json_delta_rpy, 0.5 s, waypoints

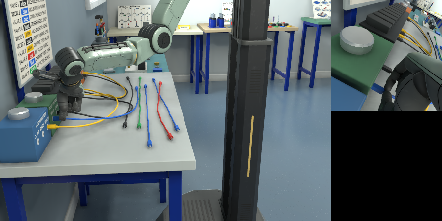R 591 274 898, 20 7 -98, 2 -100 -7, 0, tips 22 45 129, 25 65 131, 8 53 83, -14 49 74. Base. Camera 273 1444 1357, -3 -94 -35, -100 4 -1

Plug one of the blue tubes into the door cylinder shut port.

{"arm": {"position": {"x": -0.8, "y": 0.3, "z": -0.5}, "rotation": {"roll": 0.0, "pitch": 0.3, "yaw": 0.2}, "grip": 0.01, "thumb": {"thumb_x": 0.3, "thumb_y": 0.6, "thumb_z": -1.0}, "index": {"index_x": -0.5, "index_y": 1.0, "index_z": -2.3}, "middle": {"middle_x": 0.0, "middle_y": 0.0, "middle_z": 1.7}, "ring": {"ring_x": 0.0, "ring_y": -0.5, "ring_z": 2.9}}}
